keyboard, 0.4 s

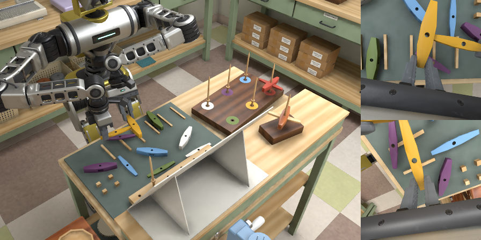R -266 856 876, 0 100 -1, 48 -1 -88, 14. L -194 858 977, 21 90 -37, -87 0 -49, 17. Base. Camera 964, 0 67 74, 100 0 0

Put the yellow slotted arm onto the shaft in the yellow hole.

R> d26 w14 x14 L> x17
